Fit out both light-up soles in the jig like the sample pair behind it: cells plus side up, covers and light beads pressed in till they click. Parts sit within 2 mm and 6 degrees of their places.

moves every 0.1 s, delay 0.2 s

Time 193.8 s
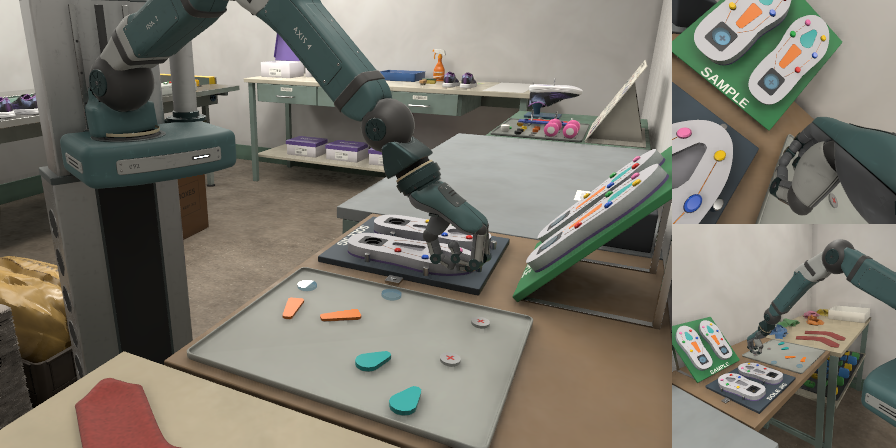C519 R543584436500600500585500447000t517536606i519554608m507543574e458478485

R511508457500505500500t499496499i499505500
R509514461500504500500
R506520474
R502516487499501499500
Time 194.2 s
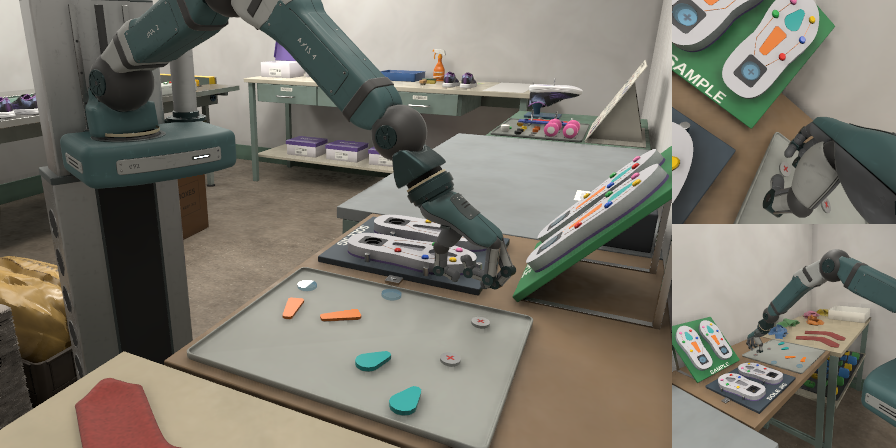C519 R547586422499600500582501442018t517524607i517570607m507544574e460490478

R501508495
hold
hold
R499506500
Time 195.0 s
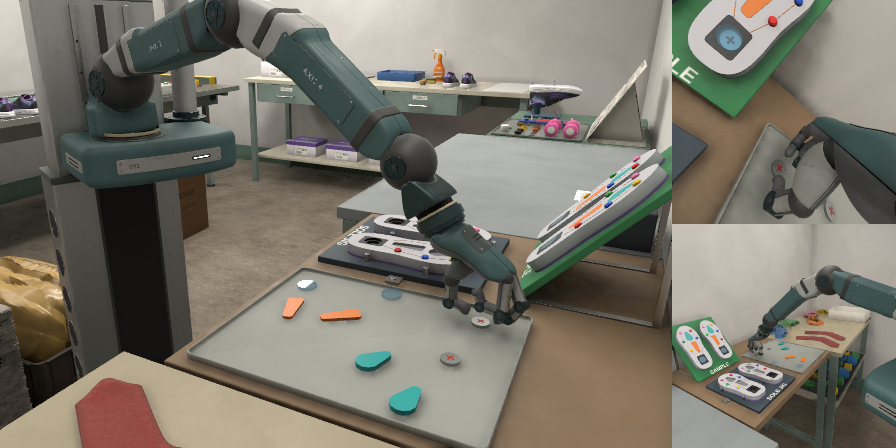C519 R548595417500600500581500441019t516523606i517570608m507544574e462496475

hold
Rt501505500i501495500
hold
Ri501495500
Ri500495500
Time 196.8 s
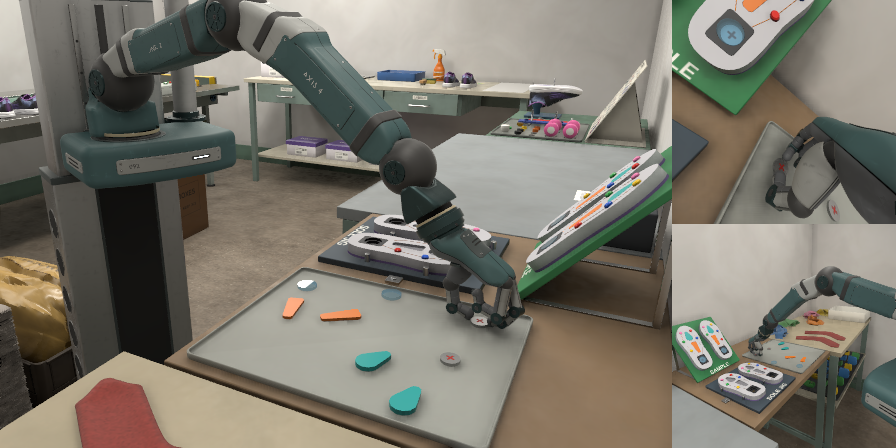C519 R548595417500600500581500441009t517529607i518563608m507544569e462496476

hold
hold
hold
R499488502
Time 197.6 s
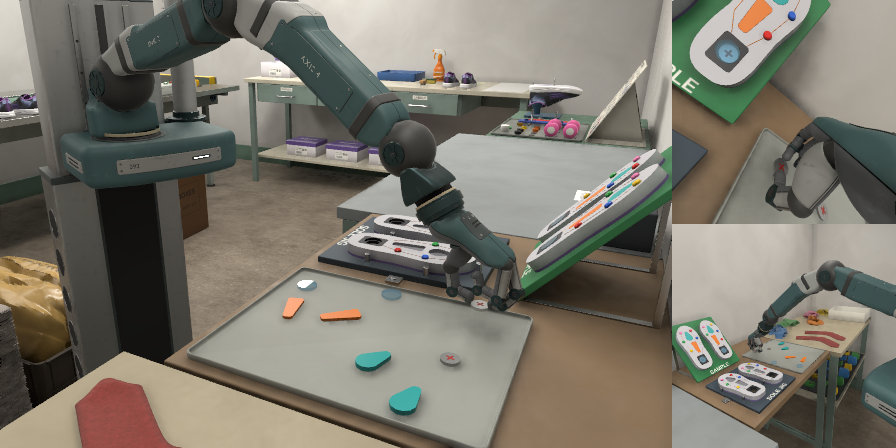C519 R547587420500600500581499442009t517529607i518563608m507544569e460488478

R488496555500494500500
R488500557501493500500
R488500558501493501500
R488500558501492501500
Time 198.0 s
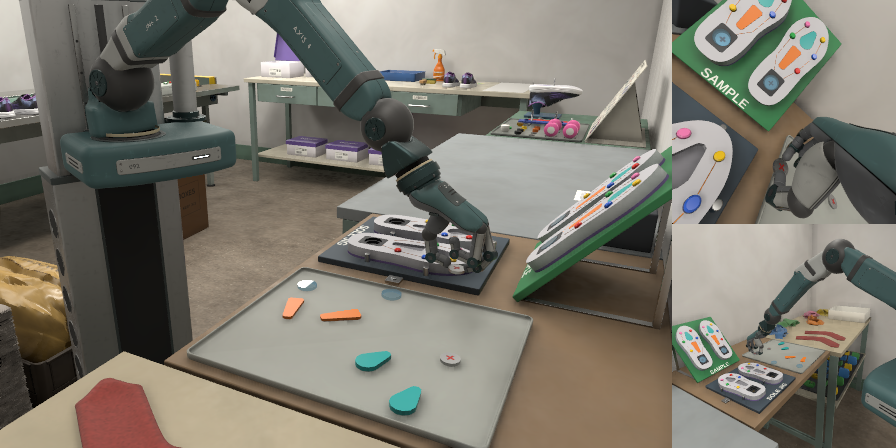C519 R542584442501600499586499449009t517529607i518563608m507544569e457475488

R489500558500492500500
R489500557500491500500
R489500557500491500500
R488500558501491501500
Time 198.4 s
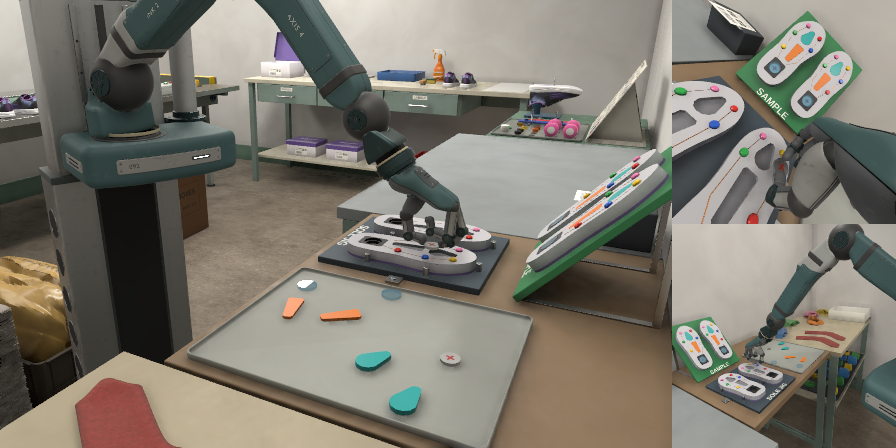C519 R537584465501600499591499460009t517529607i518563608m507544569e454466498

R488500558501491501500
R489500558501490501500
R490501555500490500500
R491504546500492500500
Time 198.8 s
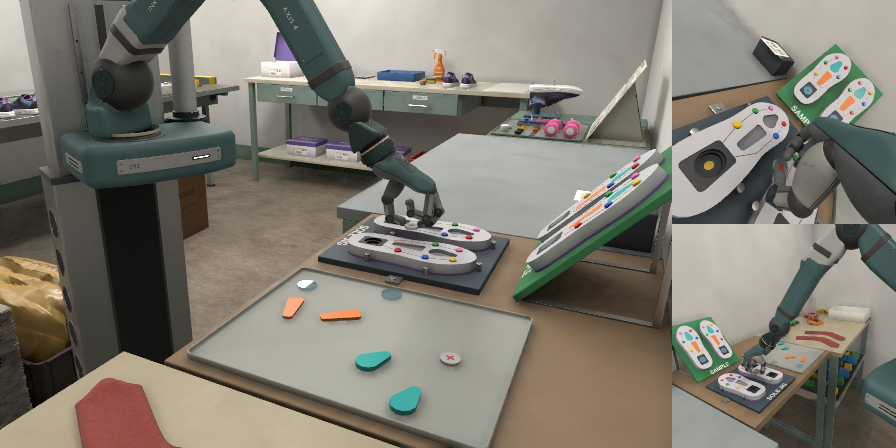C519 R531584488500600500596500472009t517529607i518563608m507544569e452461507

R493507534501494500500
R497505519
hold
R501500502
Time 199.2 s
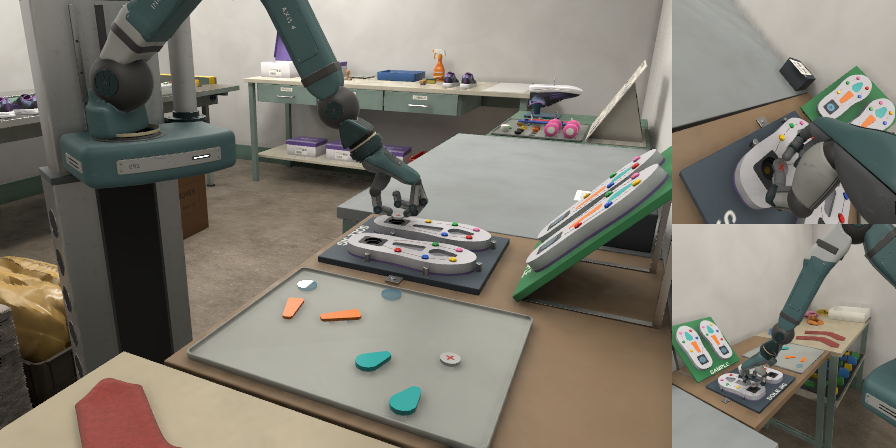C519 R528586501500600500598500481009t517529607i518563608m507544569e452460513

R501500501500499500500
hold
hold
hold
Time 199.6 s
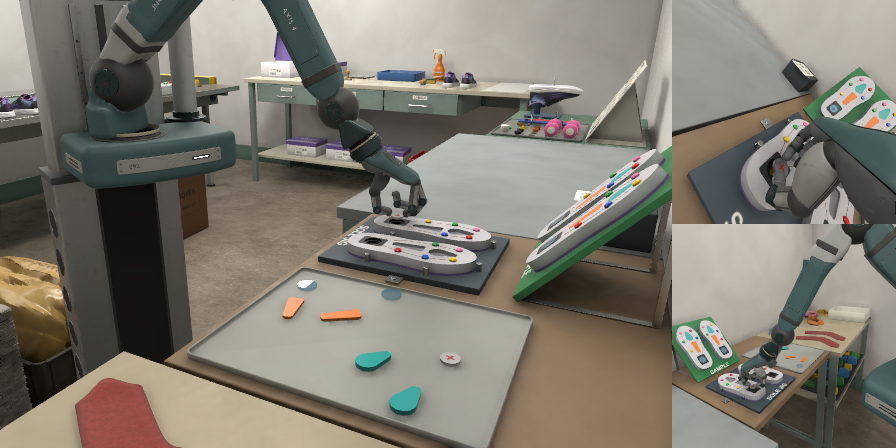C519 R529586502500600500598500481009t517529607i518563608m507544569e452460513

R500502500
R500503500
R499504500
R499504500
R500505500
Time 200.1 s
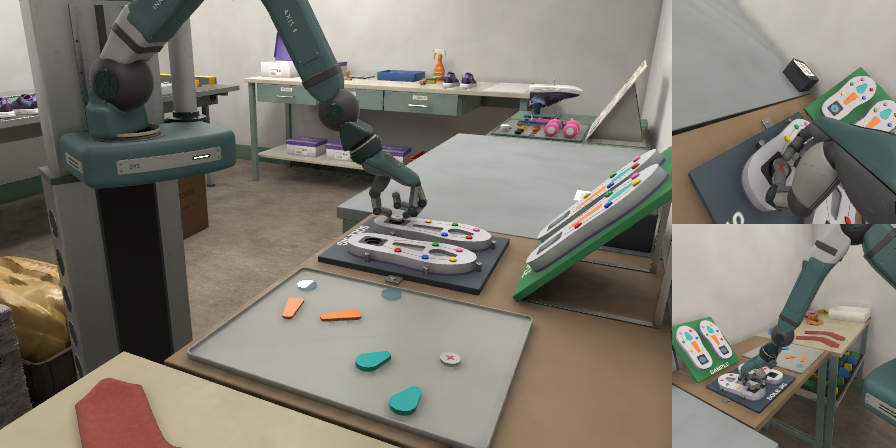C519 R529587502500600500598500481009t517529607i518563608m507544569e452460513

R500505499
hold
hold
R500501500
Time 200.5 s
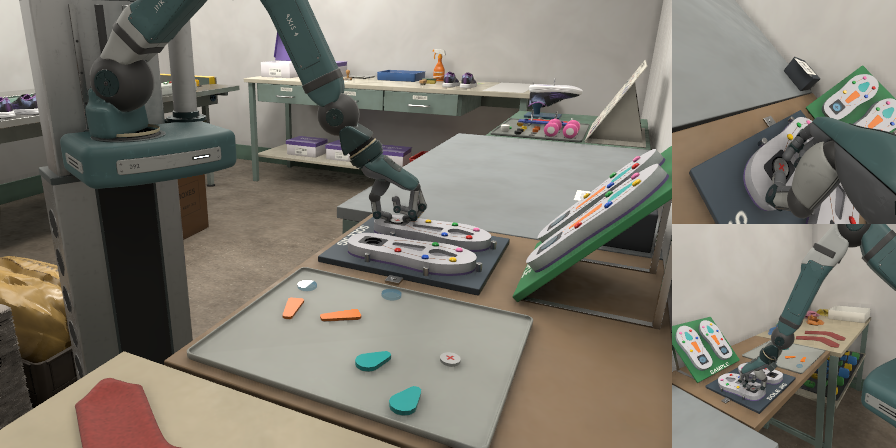C519 R528589502500600500598500481009t517529607i518563608m507544569e454461512

hold
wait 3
Rt500501499i500498499
Rt500501500i500499500
Rt500498500i500502500
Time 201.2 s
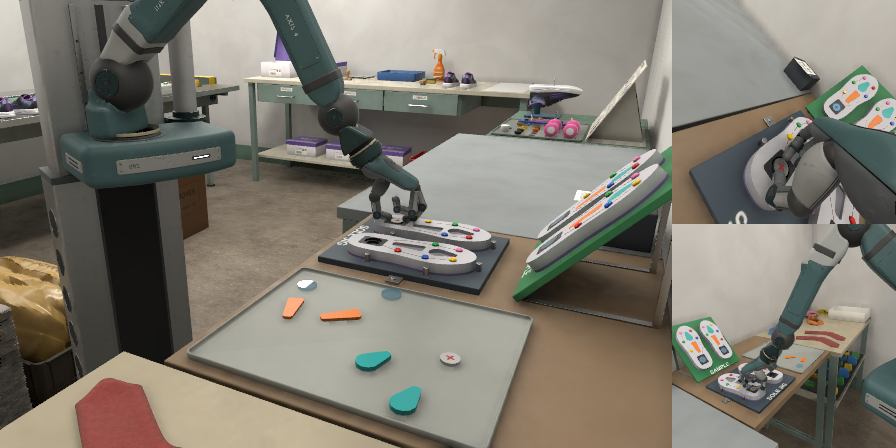C519 R529589502500600500598500481009t517529607i518563608m507544569e454461513

Rt499495501i499504500
Rt499492501i499509500m500500501
Rt499492501i499509500m500500503
Rt499494500i499507500m500500504
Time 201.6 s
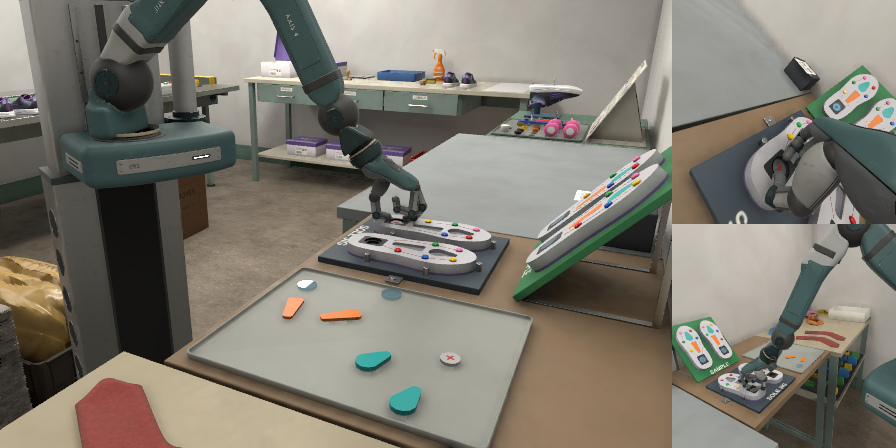C519 R529589502500600500598500481013t517526607i517565608m507544569e454461512

Rt500497499m500500504
Rt500500499i500501500
Rt501505499i501496499m500500501
R500497500t501512497i502489497m500500497
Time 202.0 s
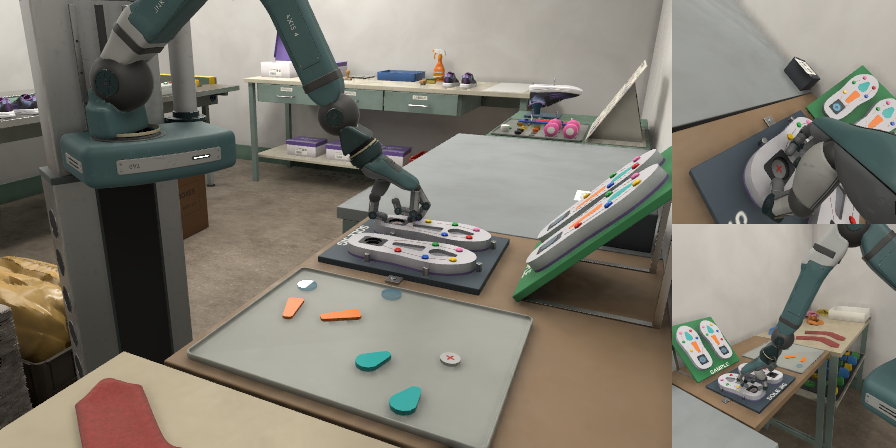C519 R529589502500600500598500481023t516520607i517573607m507543573e454461512

R500490500t502517495i503484494
R500487500t501514495i502487495m500500497
R500491500t499493502i498508503m500500503
Rm500500502
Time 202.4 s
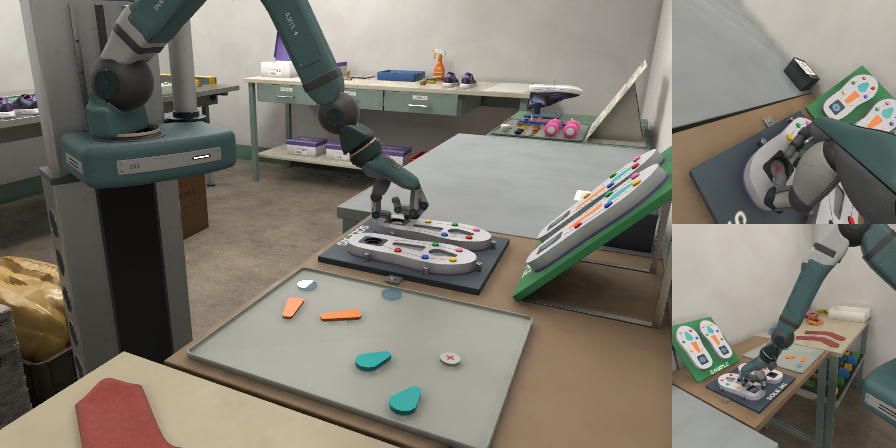C519 R529586502500600500598500481003t518533603i519560603m507543571e452460513

Rt499488504m500500502
Rm499500501
R499500494500501500500t500495500i500504500
R497500483500504500500t500496500m500500501
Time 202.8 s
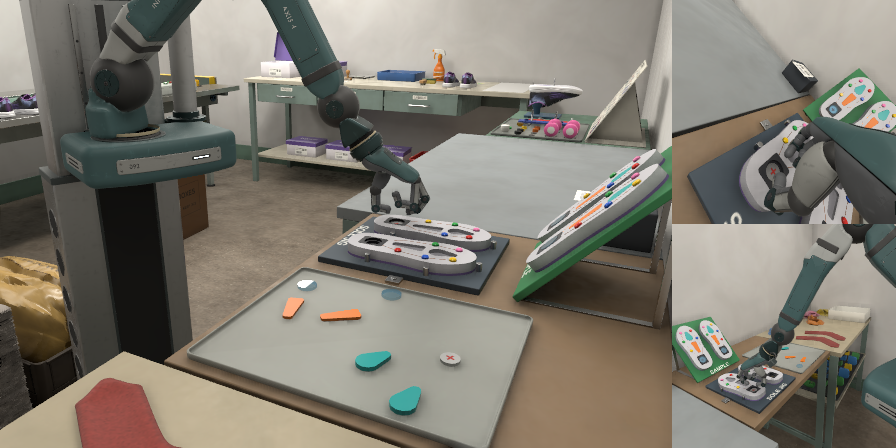C519 R529585502500600500598500481017t517524606i517570607m507543573e451459513

R495500470500507500500i500502500
R493500456500509500500
R493500447500511500500
R492500443500512500500
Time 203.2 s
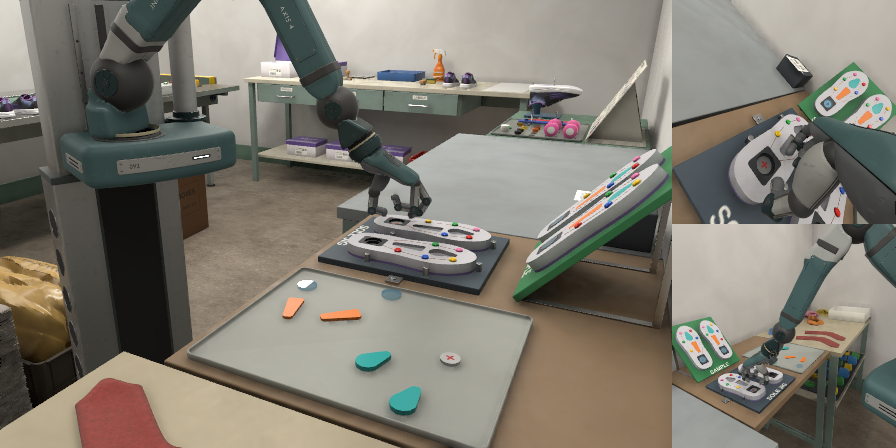C519 R527585494500600500597500475023t517520606i517573607m506543574e451459508

R491501442500512500500
R491501443500511500500
R491500443499511500500
R491500442499511500500
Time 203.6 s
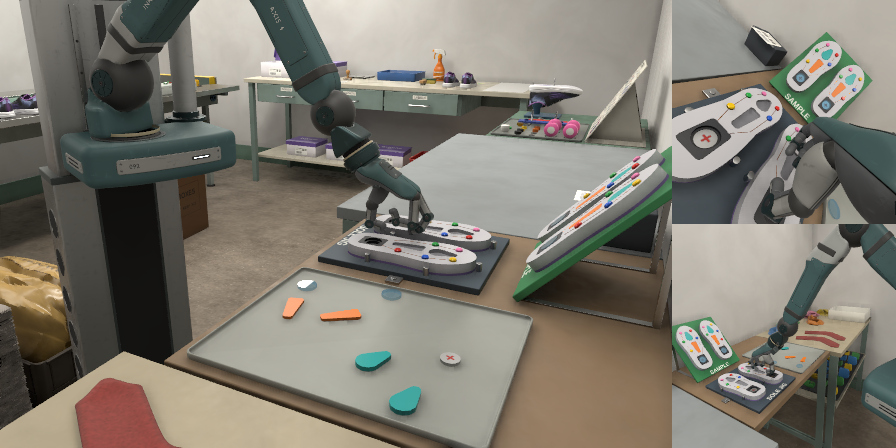C519 R524585472500600501591500459023t517520606i517573607m506543574e449461499

R490501443499510500500
R491504445500510500500
R492509453500508500500
R494516468499505500500
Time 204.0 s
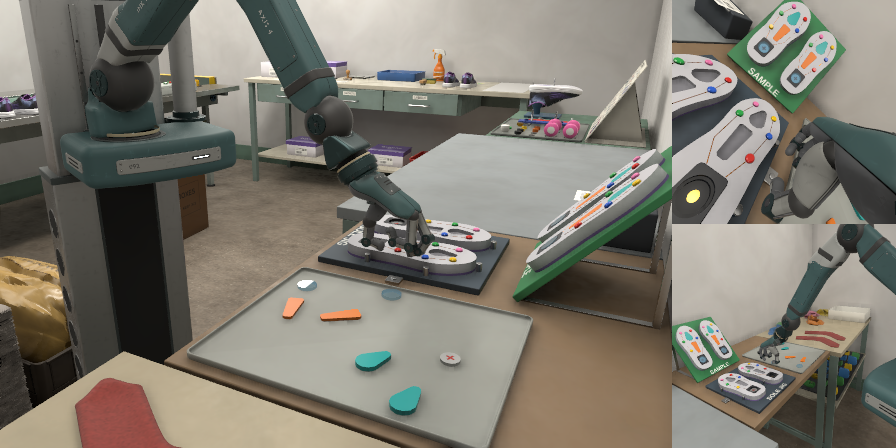C519 R521586449500600500584500446023t517520606i517573607m506543574e448465490

R496517482499502500500
R498510492
hold
hold
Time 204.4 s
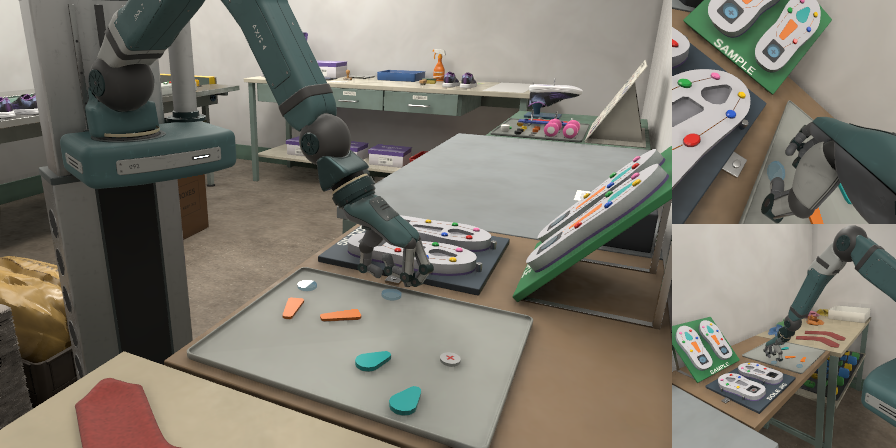C519 R520591438500600500581500441023t517520606i517573607m506543574e450470484

hold
hold
R500507500
R500513499
R500512499
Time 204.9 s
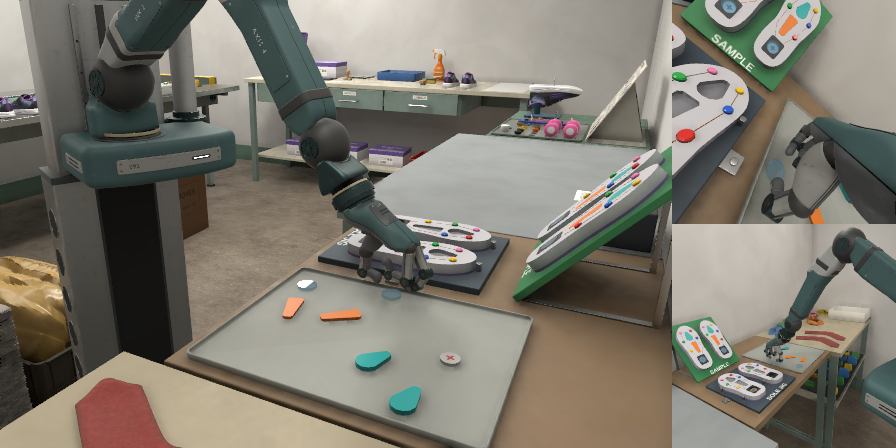C519 R520592437500600500581500441023t517520606i517573607m506543574e450471484

hold
hold
hold
Rt500505500i500495500
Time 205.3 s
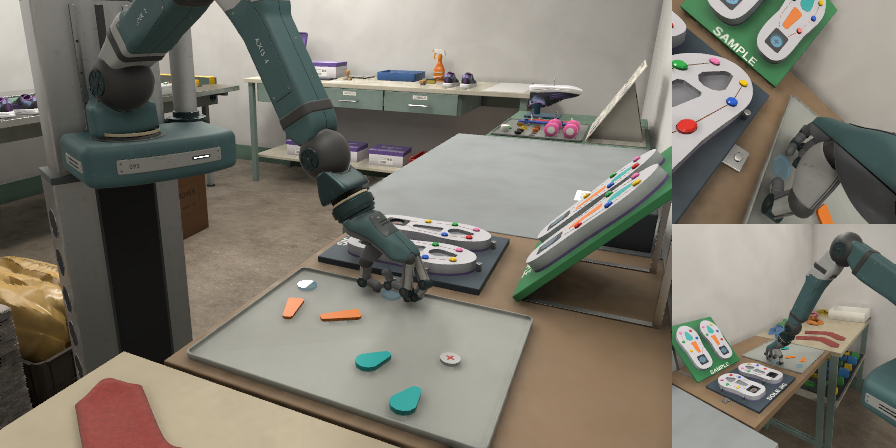C519 R520595437500600500581500441023t517520606i517573607m506543574e451473483

hold
Ri500495500
Rt500502500i500495500
Rt500502500i500495500
Ri501495500
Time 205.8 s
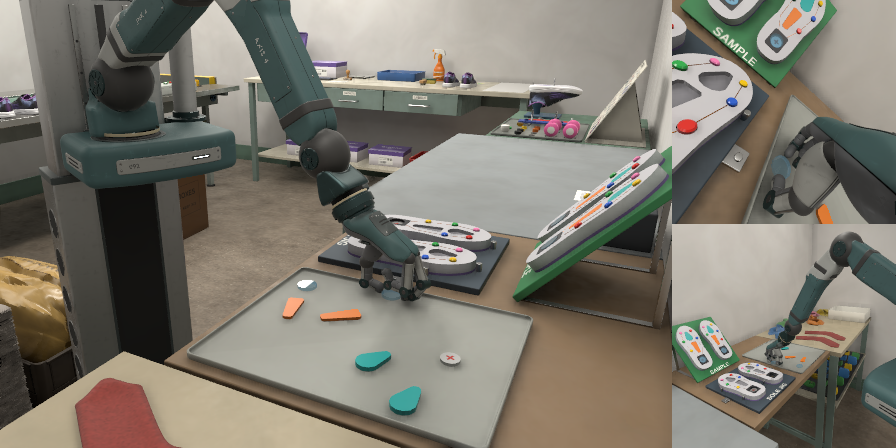C519 R520595437500600500581500441016t517525606i517568607m506543574e451472483

Rt500499500i500499500
Rt500500499i500499499m500500498
Rt500502499i500497499m500500497
Rt501503499m500500497
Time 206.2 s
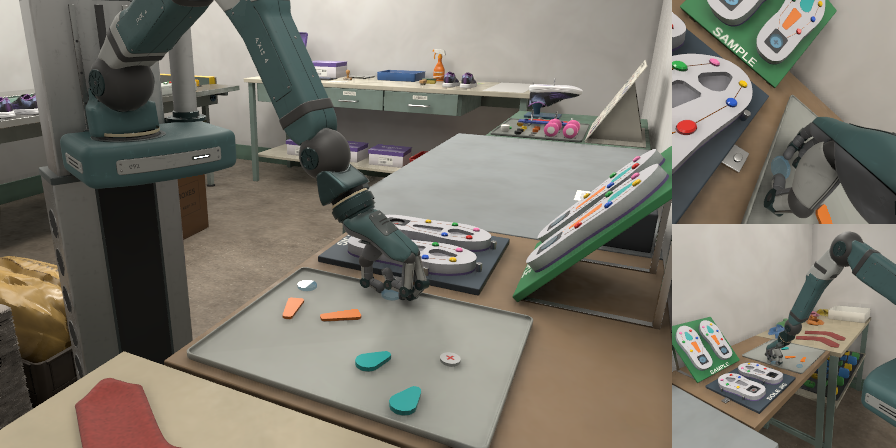C519 R520595437500600500581500441014t517525607i517565608m506543574e451472483

Rm500500497
Rm500500497
hold
R500500500
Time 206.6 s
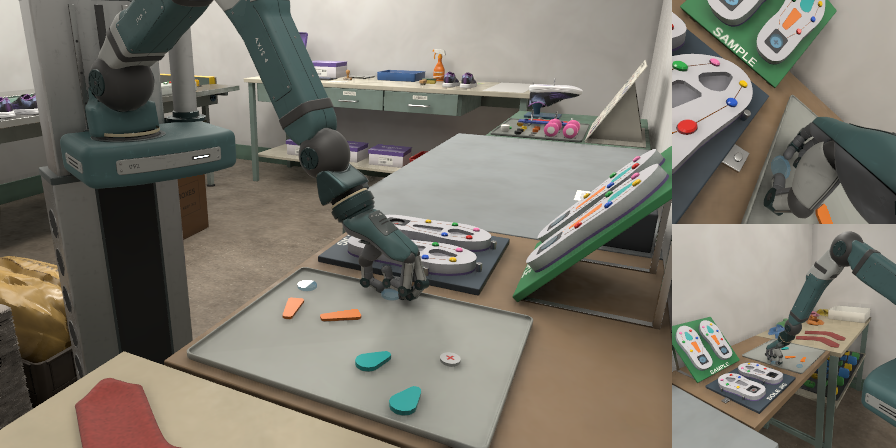C519 R520595437500600500581500441014t517526607i517566608m507543570e451472483

R500499500
R500497500
R500496500
R499496500
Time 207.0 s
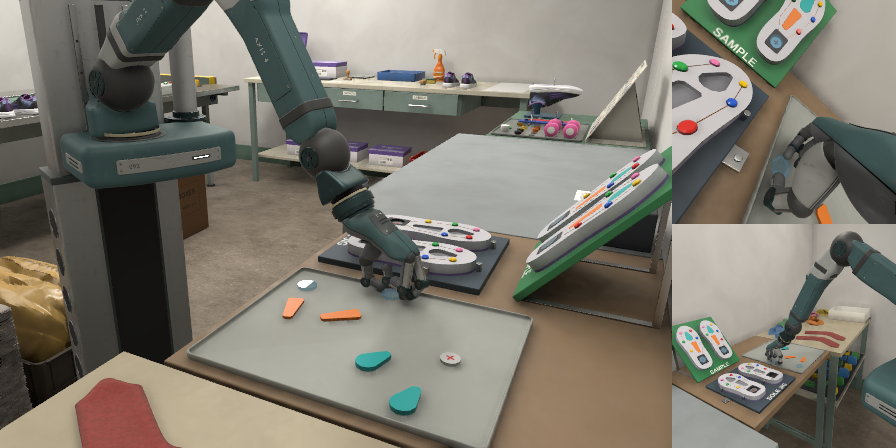C519 R520595437500600500581500441013t518526607i517566608m507543568e451472483

hold
R500499500
hold
hold
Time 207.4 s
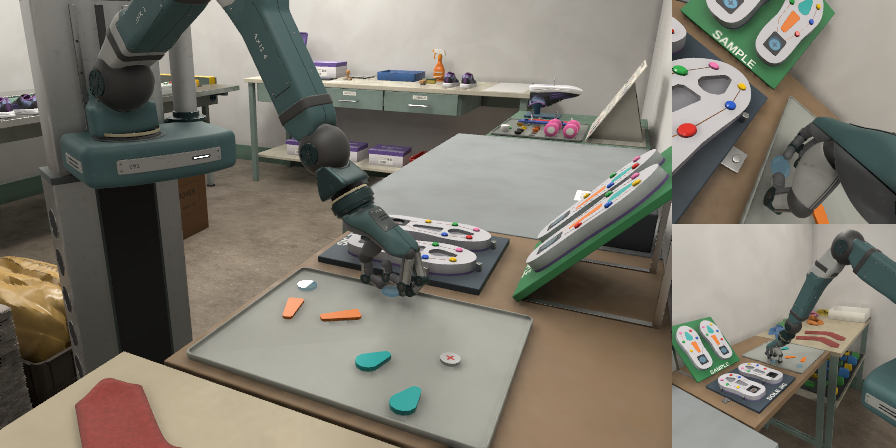C519 R520594437500600500581500441013t518526607i517566608m507543568e451471483

R500488502
R501477507
R503474524500496500500t499501499i501496498
R506481541500493500500
R508490553500490500500
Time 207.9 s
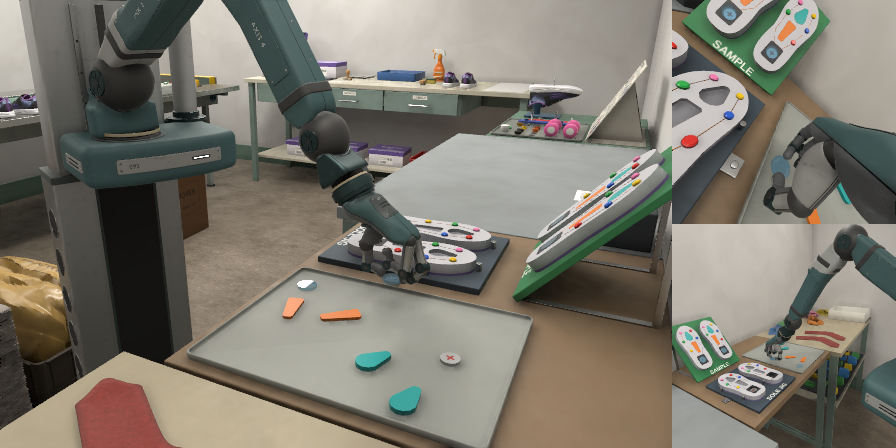C519 R520587441500600500582500442013t518526607i517566608m507543568e448466487

R509497557500489500500
R509500559500489500500
R509500560501489500500
R509500560501489500500
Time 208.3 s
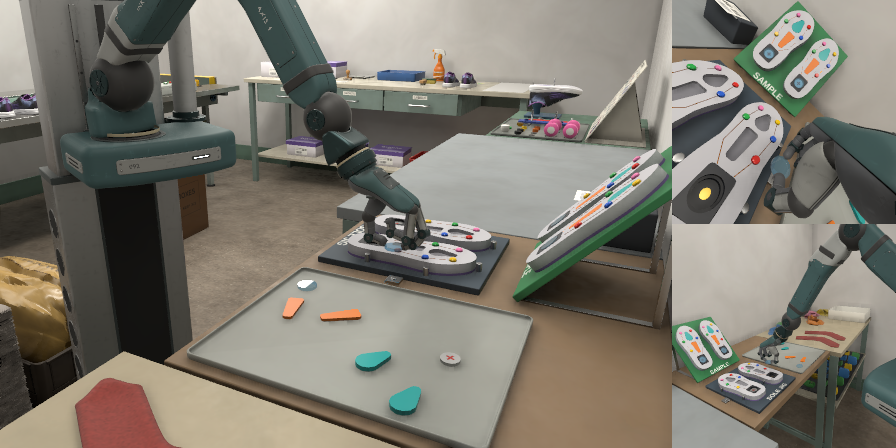C519 R523584463500600499589499455014t517526607i518566608m507543568e448461497

R509500560501488500500
R509501560500488500500
R510501558500488500500
R508504548500490500500
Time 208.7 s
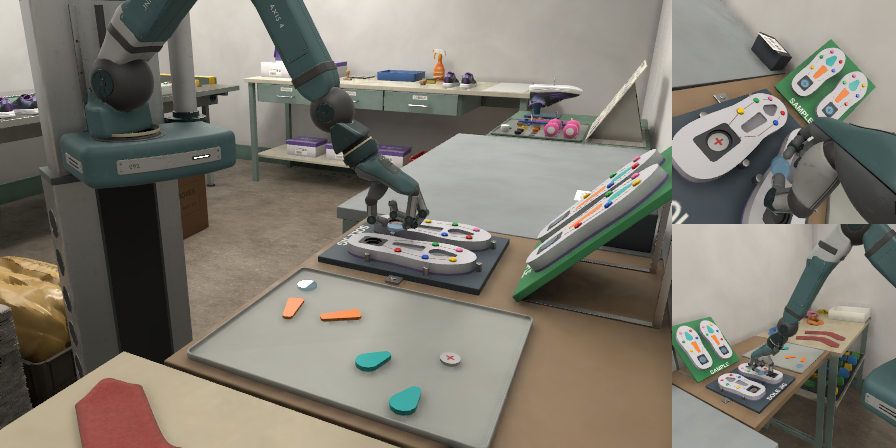C519 R526584487500600500596500470014t517526607i518566608m507543568e450459507

R506506536501493500500
R503505520501496500500
R501502509
hold
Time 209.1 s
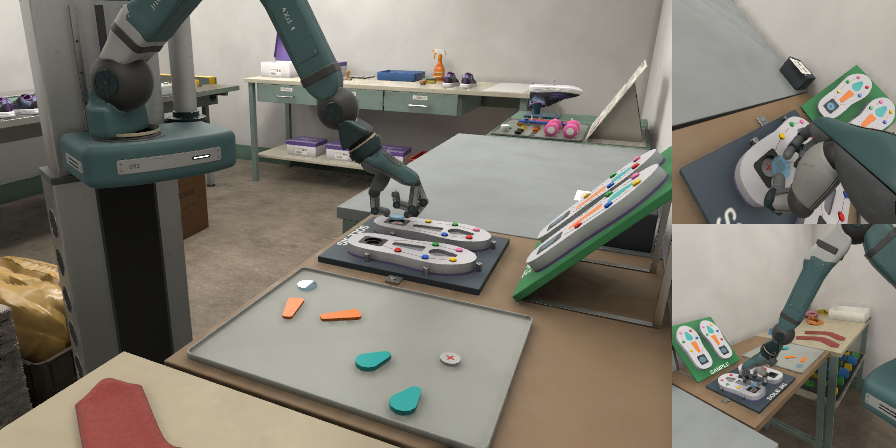C519 R528586501500600500598500481014t517526607i518566608m507543568e452460513

R500500501
hold
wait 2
R500502499
R500504499500500500500
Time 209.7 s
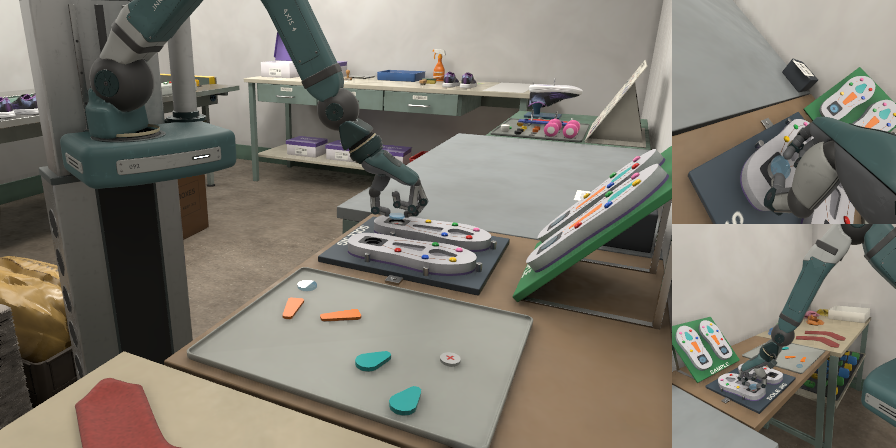C519 R528586502500600500598500481014t517526607i518566608m507543568e452460513

R500504499
R500504500
R500504500
R500504500
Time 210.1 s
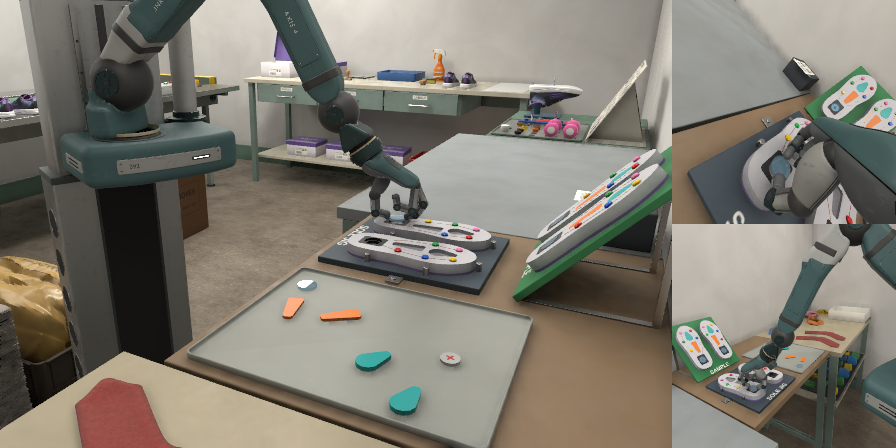C519 R529588502500600500598500481014t517526607i518566608m507543568e453461512

hold
hold
hold
Ri500498500
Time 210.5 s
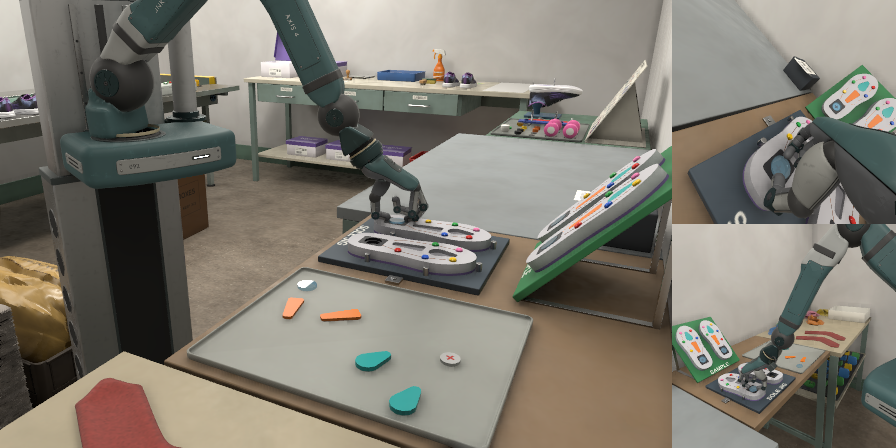C519 R529589502500600500598500481014t517526607i518565608m507543568e454461512

Rt500500501i500499500
Rt500498500i500502500
Rt500495500i500505500
Rt499494500
hold
